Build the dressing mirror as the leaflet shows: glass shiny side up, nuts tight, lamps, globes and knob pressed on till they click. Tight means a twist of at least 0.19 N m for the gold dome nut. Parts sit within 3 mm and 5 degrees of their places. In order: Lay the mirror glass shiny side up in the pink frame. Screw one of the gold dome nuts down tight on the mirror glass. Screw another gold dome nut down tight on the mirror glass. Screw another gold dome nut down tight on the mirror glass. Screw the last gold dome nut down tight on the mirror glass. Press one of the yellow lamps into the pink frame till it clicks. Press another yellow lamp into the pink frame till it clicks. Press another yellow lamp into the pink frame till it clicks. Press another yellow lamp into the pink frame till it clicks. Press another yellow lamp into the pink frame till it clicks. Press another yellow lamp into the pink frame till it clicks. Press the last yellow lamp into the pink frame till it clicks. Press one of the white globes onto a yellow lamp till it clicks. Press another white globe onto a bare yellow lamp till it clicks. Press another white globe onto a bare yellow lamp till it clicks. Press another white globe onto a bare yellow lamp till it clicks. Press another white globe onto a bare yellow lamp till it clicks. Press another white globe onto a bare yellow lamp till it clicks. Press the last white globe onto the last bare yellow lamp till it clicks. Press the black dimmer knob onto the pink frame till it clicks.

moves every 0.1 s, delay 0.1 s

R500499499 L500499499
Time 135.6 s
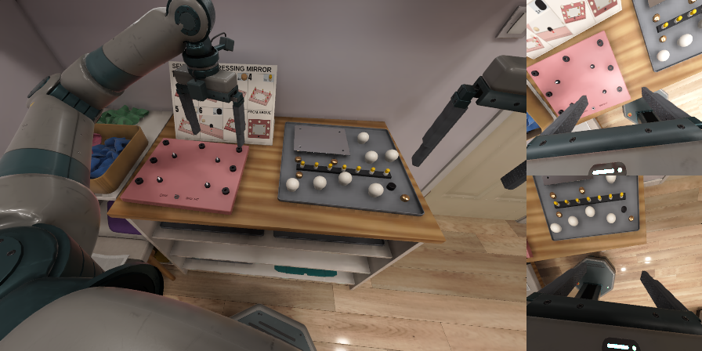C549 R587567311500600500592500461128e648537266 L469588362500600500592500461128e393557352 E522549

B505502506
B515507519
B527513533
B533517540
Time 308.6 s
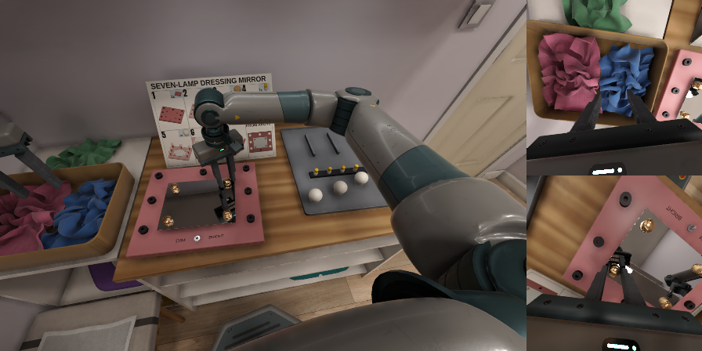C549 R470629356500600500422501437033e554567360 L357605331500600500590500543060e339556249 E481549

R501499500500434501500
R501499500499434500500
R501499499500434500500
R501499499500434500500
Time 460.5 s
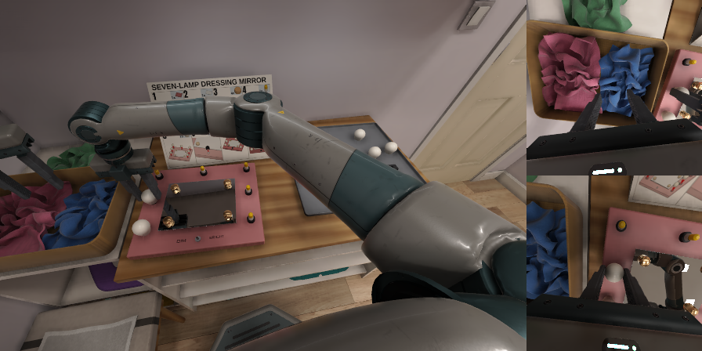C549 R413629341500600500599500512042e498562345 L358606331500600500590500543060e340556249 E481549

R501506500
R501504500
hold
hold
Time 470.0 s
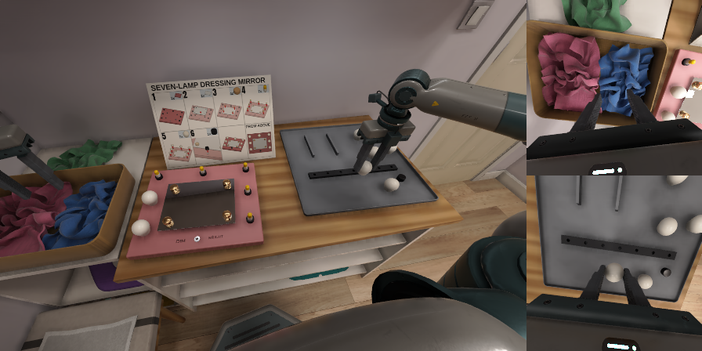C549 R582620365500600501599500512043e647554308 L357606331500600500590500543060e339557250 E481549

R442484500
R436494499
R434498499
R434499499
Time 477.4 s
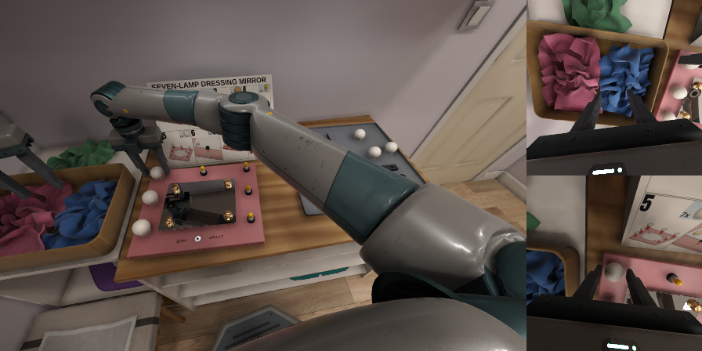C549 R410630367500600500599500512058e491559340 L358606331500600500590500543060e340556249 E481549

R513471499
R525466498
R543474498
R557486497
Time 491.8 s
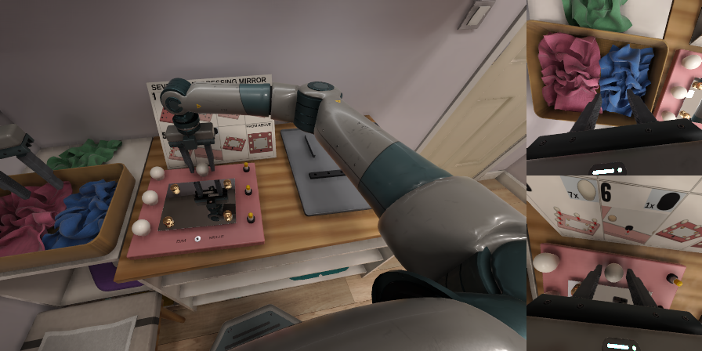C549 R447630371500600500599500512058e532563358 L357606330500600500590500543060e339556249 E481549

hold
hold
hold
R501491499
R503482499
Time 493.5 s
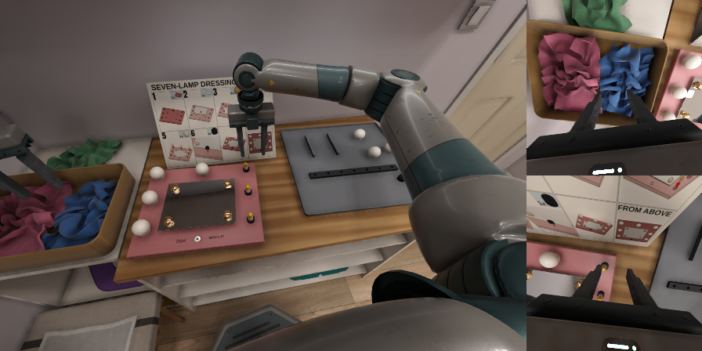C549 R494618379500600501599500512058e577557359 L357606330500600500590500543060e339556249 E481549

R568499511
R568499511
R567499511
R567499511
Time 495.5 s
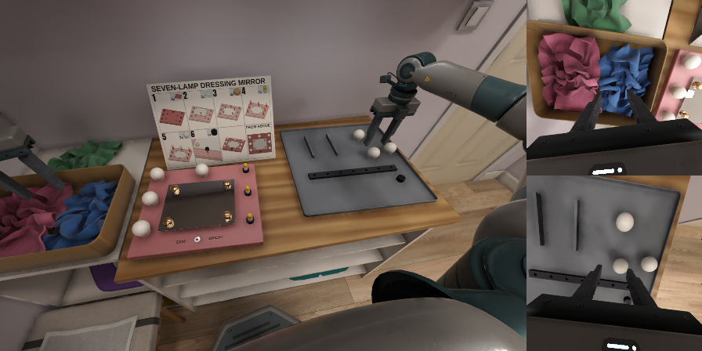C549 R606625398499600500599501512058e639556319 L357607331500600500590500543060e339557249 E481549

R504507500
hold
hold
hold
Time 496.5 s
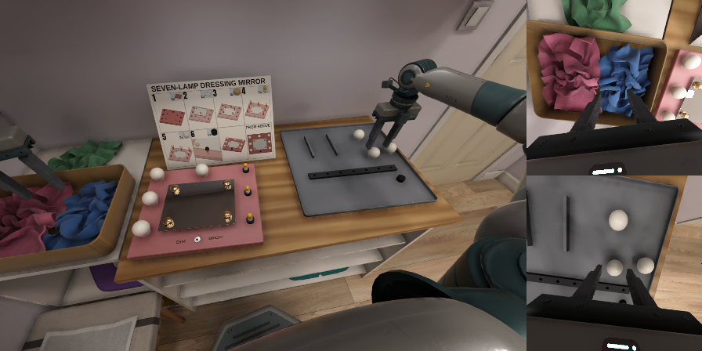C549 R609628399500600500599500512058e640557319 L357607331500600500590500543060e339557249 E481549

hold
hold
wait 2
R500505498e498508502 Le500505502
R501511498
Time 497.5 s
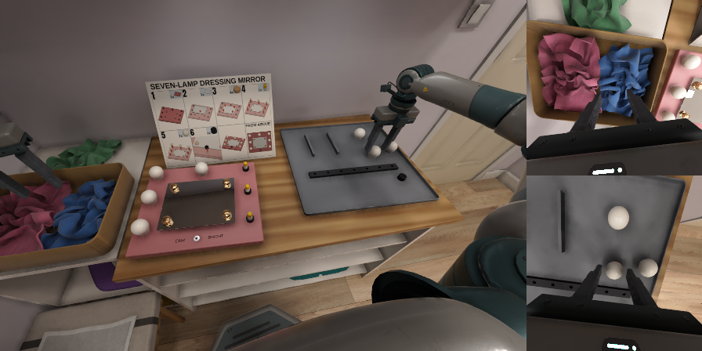C549 R610633398500600500599500512058e640558319 L357605331500600500590500543060e339556249 E481549

R500506499500500500500
hold
hold
R500499499500500500460
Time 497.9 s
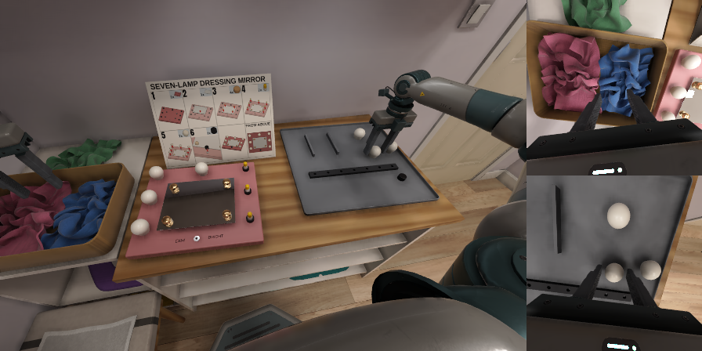C549 R610636398500600500599500512058e640559319 L357605331500600500590500543060e339556249 E481549

R500499499500500500460
R499499499500500500460
R499499499500500500490
R499499499500500500490
R500499499500500500490
hold
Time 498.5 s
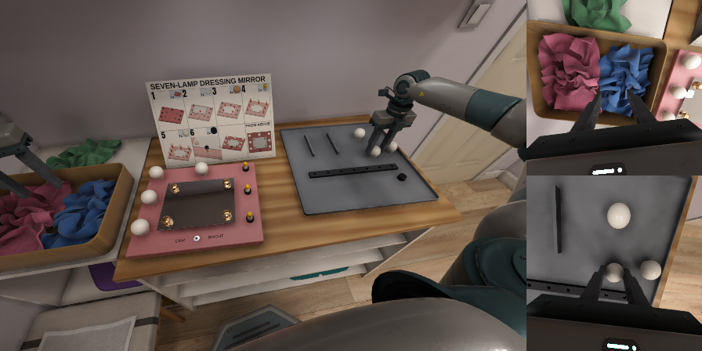C549 R610636398500600500599500512042e639559319 L357605331500600500590500543060e339556249 E481549

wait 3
R500492499
R500482499
R499465499
R496452497
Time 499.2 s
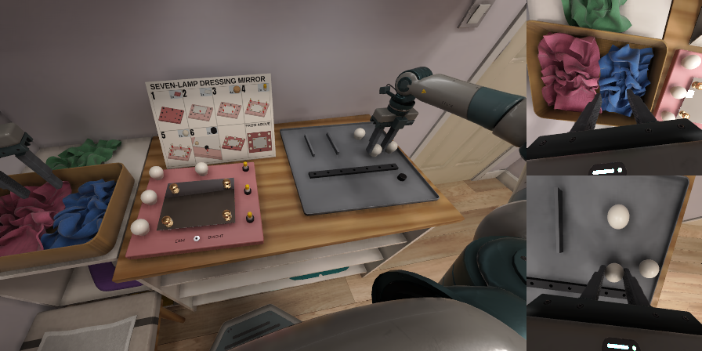C549 R610632398500600500599500512042e640558319 L357605331500600500590500543060e339556249 E481549

R486447491
R474452483
R461468474
R452483468
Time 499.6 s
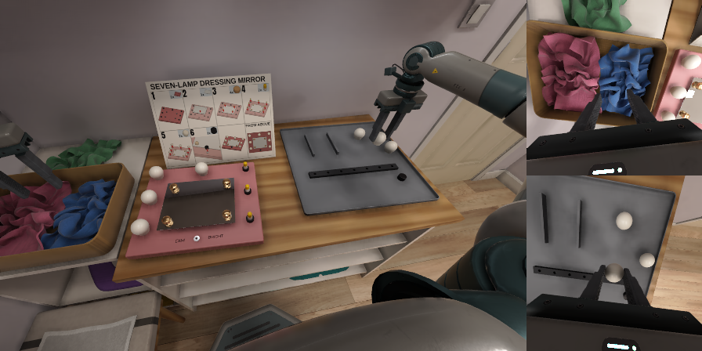C549 R604615395500600501599500512042e640554318 L357605331500600500590500543060e339556249 E481549

R446494465
R444498464e495499507
R443499463e493500509
R443499463e490500513
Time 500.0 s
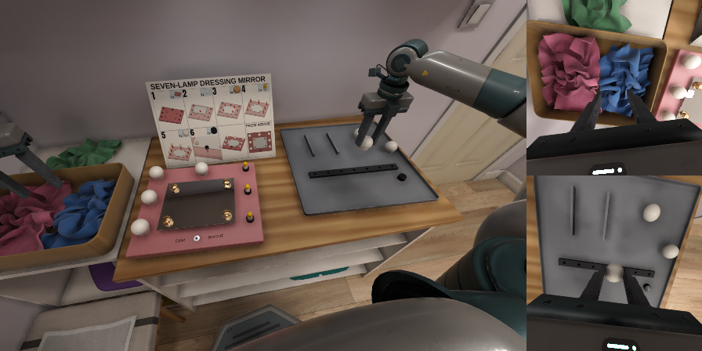C549 R585613384501600501599499512042e640554318 L357605331500600500590500543060e339556250 E481549

R443500463e486503517
R443500463e482503521
R443500463e480504523
R443500463e476503526
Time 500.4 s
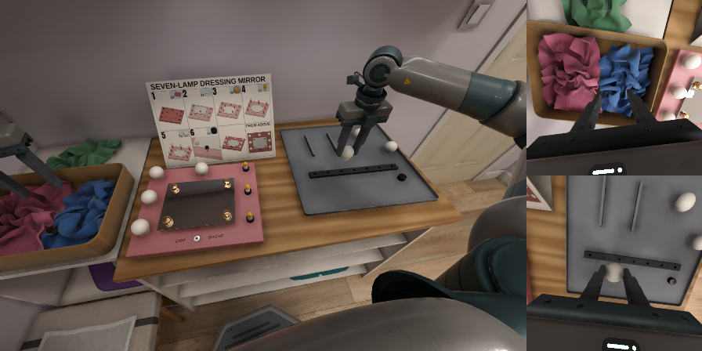C549 R565613371501600501599499512042e636554323 L357605331500600500590500543060e339556250 E481549

R443500464
R443499464
R444499464
R444499464
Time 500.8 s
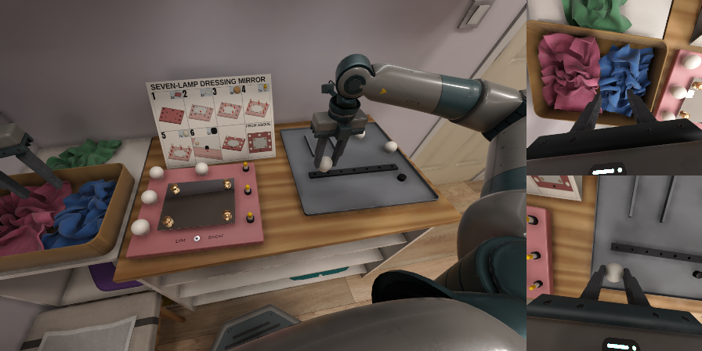C549 R545613359501600500599499512042e627555333 L357605331500600500590500543060e339556249 E481549

R444499464e455503534
R444499464
R445499464
R445500463
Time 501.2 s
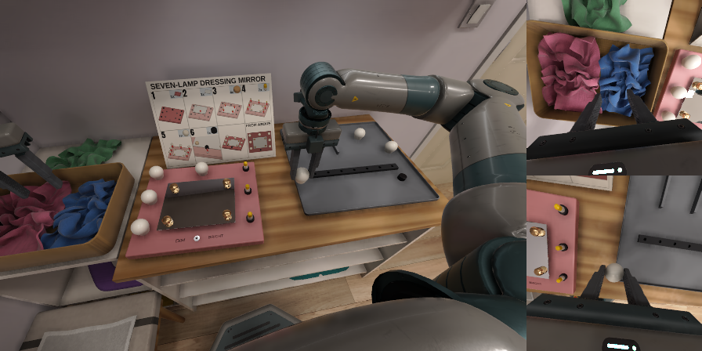C549 R526613347500600500599499512042e612556345 L357605331500600500590500543060e339556249 E481549

R445501463
R445502464
R448504466e433503520
R452506468
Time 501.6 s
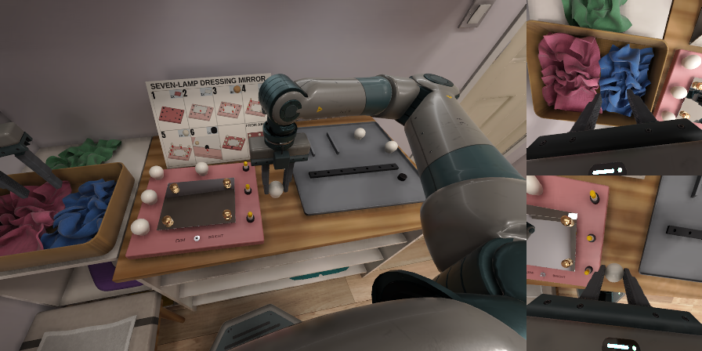C549 R506613335501600500599499512042e590558356 L357605331500600500590500543060e339556249 E481549

R460508473
R469511478
R480511486
R489510492
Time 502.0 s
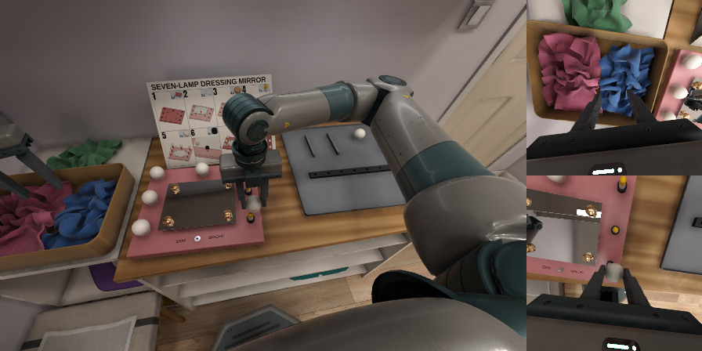C549 R492617326501600500599499512042e570560360 L357606331500600500590500543060e339556249 E481549

R496507497
hold
hold
hold
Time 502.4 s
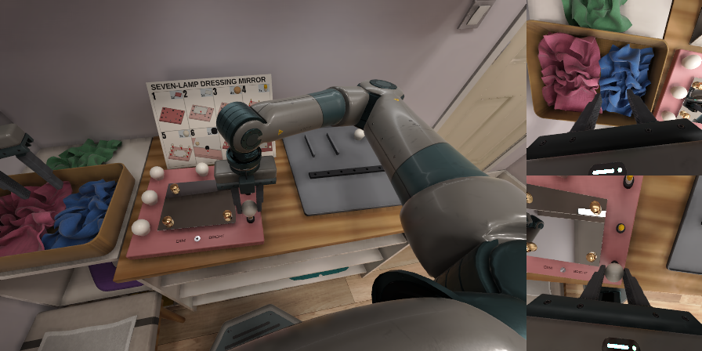C549 R490620325500600500599500512042e566563360 L357605331500600500590500543060e339556249 E481549

hold
hold
R502499500
R503499500
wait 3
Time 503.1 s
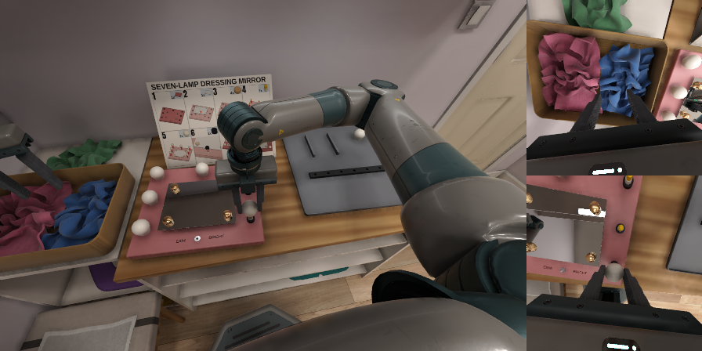C549 R491620325500600500599500512042e567563360 L357605331500600500590500543060e339556249 E481549

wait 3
R501506499
R501513498
R501518498
R501518499
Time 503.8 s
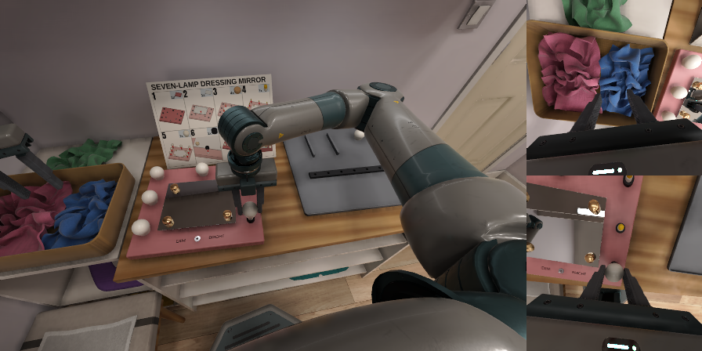C549 R490623325500600500599500512042e567564360 L357605331500600500590500543060e339556249 E481549

R501515500
R502512500
R501510499
R501509499
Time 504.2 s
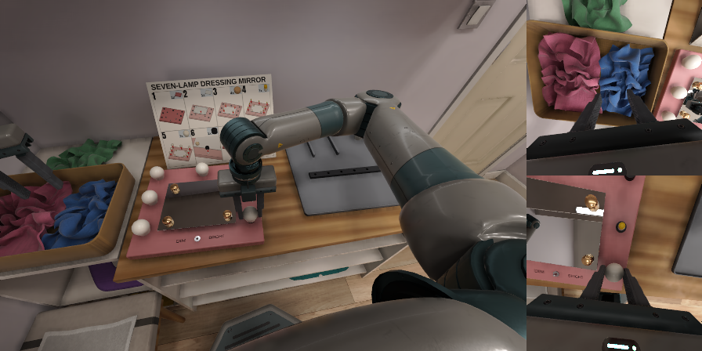C549 R491628325500600500599500512042e567568359 L357605331500600500590500543060e339556249 E481549

R501507499
R501506499
hold
R502504499
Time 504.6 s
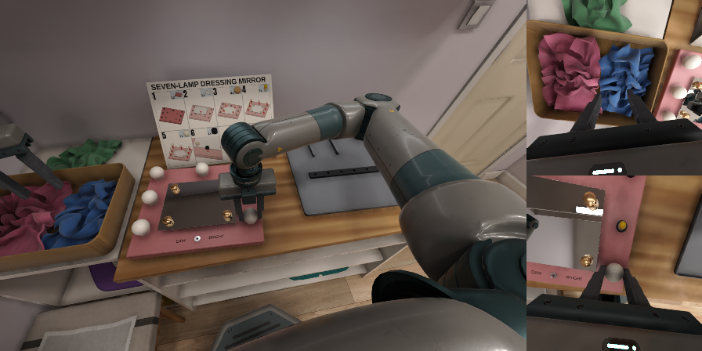C549 R490630325500600500599500512042e567570359 L357605331500600500590500543060e339556249 E481549

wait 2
R502502499
R502500499
R501499499
R501498499
hold
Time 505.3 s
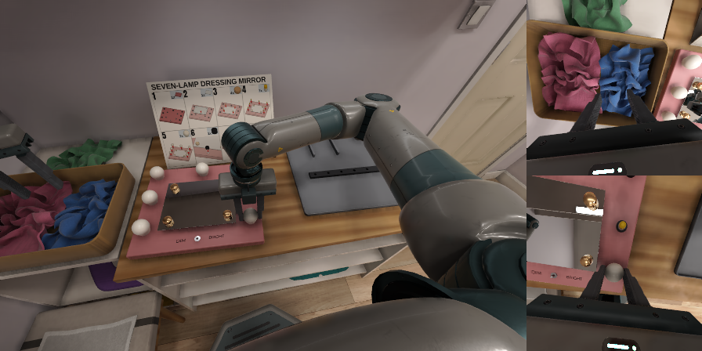C549 R490630325500600500599500512042e568570359 L357606331500600500590500543060e339556249 E481549

hold
R501498499500500500516
hold
hold
hold
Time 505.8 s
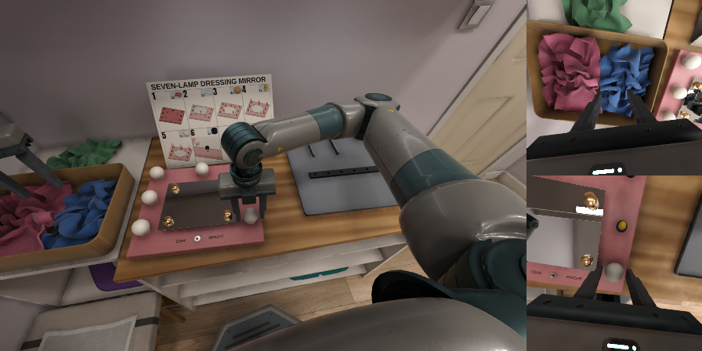C549 R490630325500600500599500512058e567570359 L357605331500600500590500543060e339556249 E481549

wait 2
R502492500
R503483501
R509471507
R518466515500501500500
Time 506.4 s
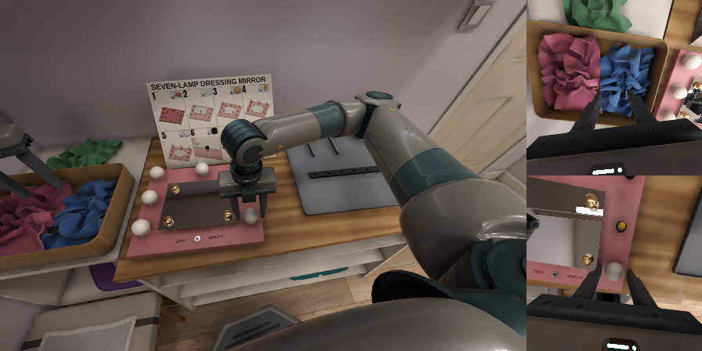C549 R491628325500600500599500512058e567568359 L357606331500600500590500543060e339556249 E481549

R532474527500502500500
R543486536500503500500
R549496542500504500500e564493484
R551499544e565494480
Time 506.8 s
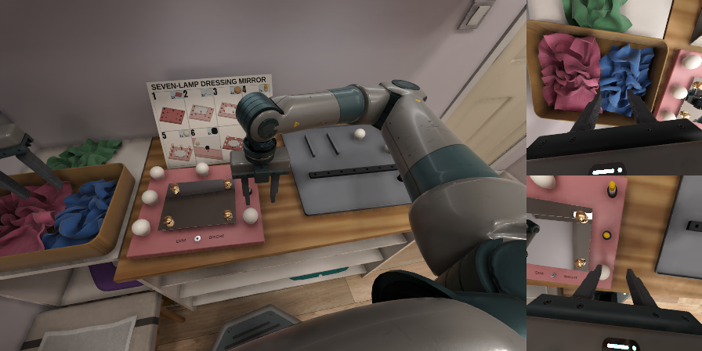C549 R500619333500600500599500511058e580562358 L357606331500600500590500543060e339556249 E481549

R551499545500503500500e560493478
R551499545501503500500
R551499544501504500500
R551499545501504500500
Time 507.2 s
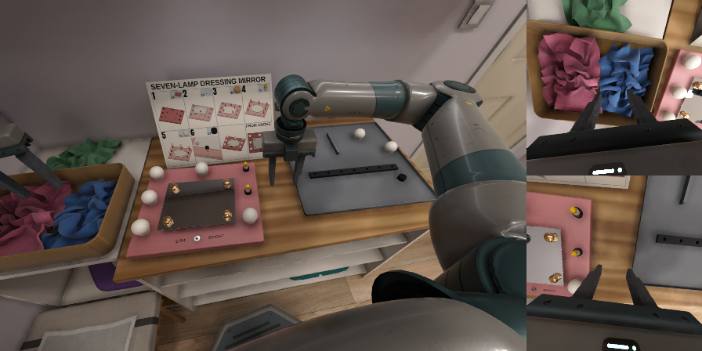C549 R517618349499600499600501507058e602559350 L357605331500600500590500543060e339556249 E481549

R552499545500504499500
R552500545500503499500
R551499544501503499500
R550499544501503500500
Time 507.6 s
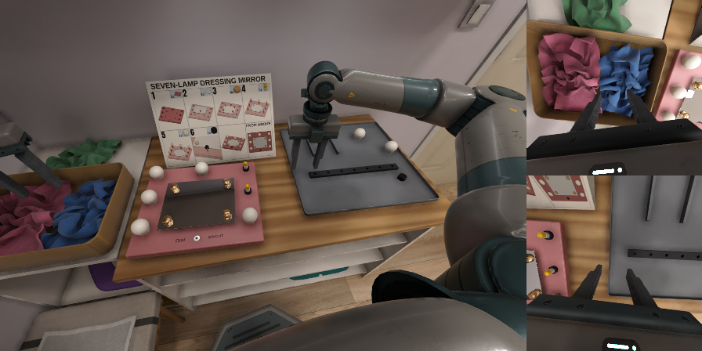C549 R535618365500600499600500502058e617558341 L357605331500600500590500543060e339556249 E481549

R550499544501503500500
R551500545501504500500e516495487
R551500545501504499500
R551499545501504499500
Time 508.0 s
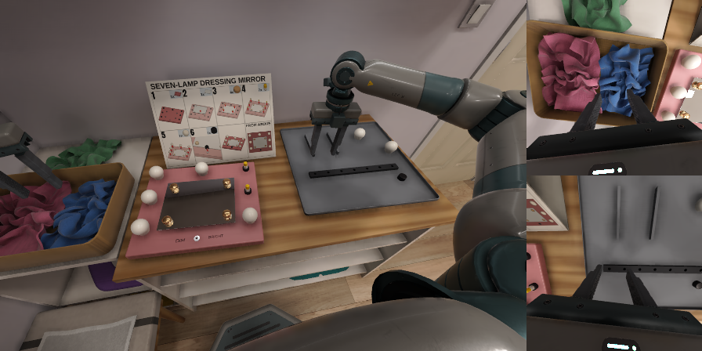C549 R553618381499600499600501498058e625557335 L357605331500600500590500543060e339556249 E481549

R550499544501503499500
R550499545501503499500
R550499545501503499500
R550499545501504500500
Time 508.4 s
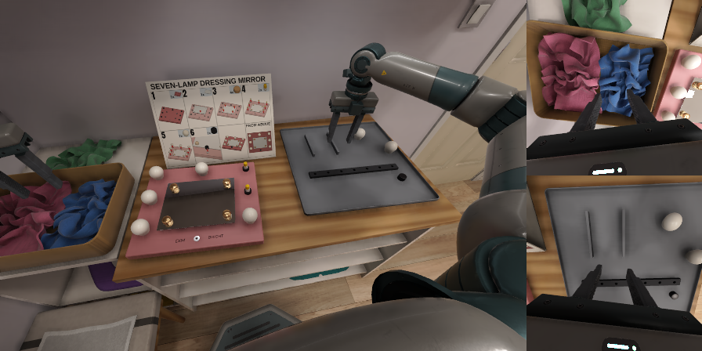C549 R571618396499600499600500494058e627556333 L357605331500600500590500543060e339556249 E481549

R550500545501504500500
R549502544502505499500
R547506543502504499500
R543509540501503499500
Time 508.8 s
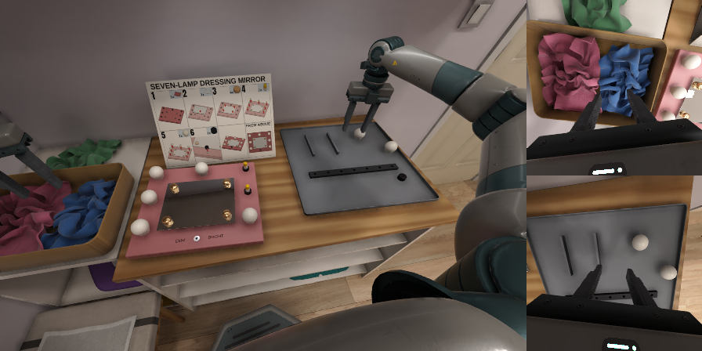C549 R589618412499600499599501489058e624556335 L357605331500600500590500543060e339556249 E481549

R535513533501502499500
R526516525
R516516515
R508513508
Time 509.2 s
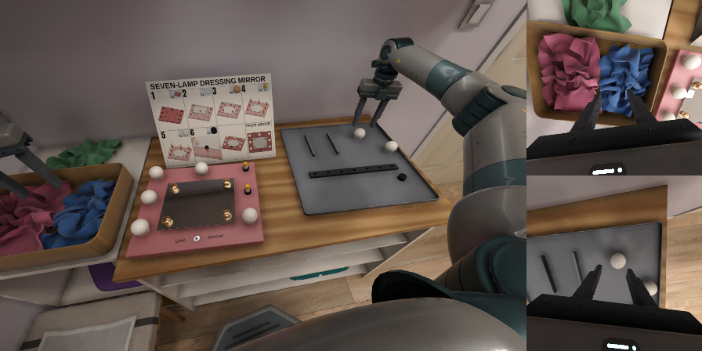C549 R603623424499600499599501486058e617557341 L357605331500600500590500543060e339556249 E481549

hold
R500503500
hold
hold
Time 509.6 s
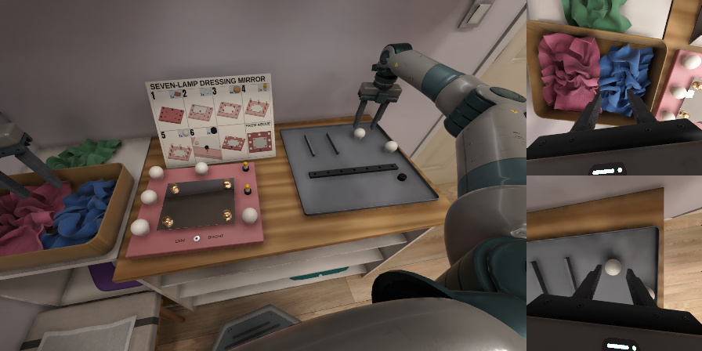C549 R605627427500600500599500486058e616559342 L357605331500600500590500543060e339556249 E481549

hold
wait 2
R498498498
hold
R498498498
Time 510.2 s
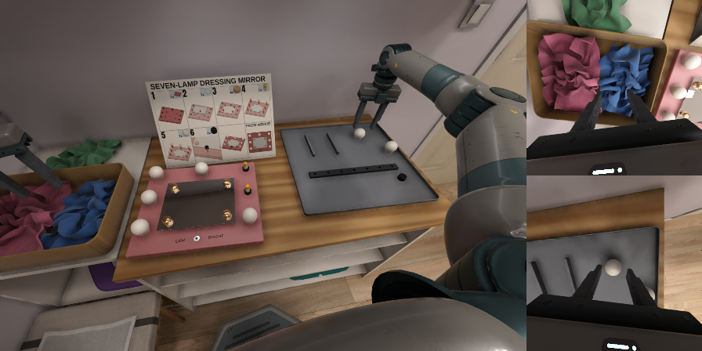C549 R605627427500600500599500486058e616559342 L357605331500600500590500543060e339556249 E481549

hold
hold
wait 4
R500505499
R499511499
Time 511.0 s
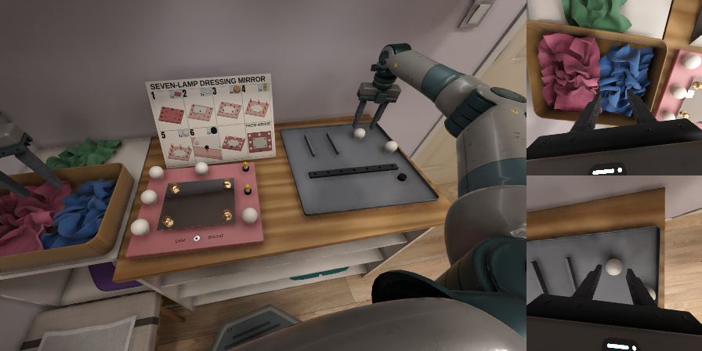C549 R604627426500600500599500486058e616559342 L357605331500600500590500543060e339556249 E481549

R499518499
R499520499
R500517499
R500512499
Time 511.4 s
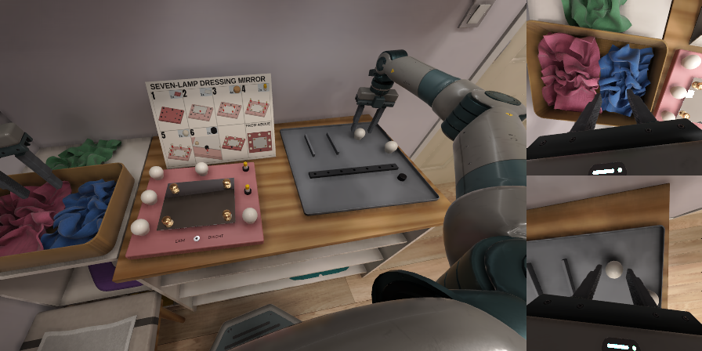C549 R604632427500600500599500486058e615561342 L357605331500600500590500543060e339556249 E481549

R500506499
hold
hold
R500499499500500500460
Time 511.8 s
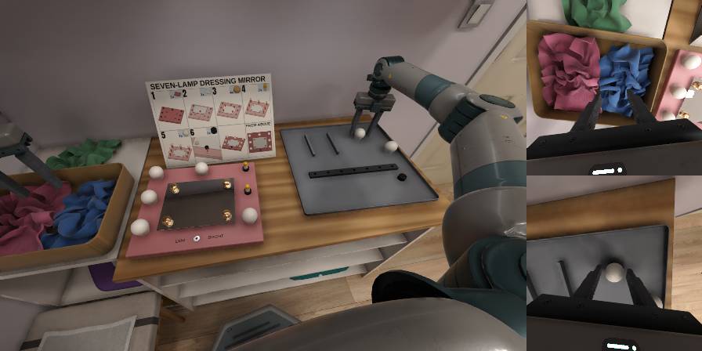C549 R604636427500600500599500486058e615563342 L357605331500600500590500543060e339556249 E481549

R500499499500500500460
R500498499500500500460
R500498499500500500490
R500498498501500500490
R500499498501500500490
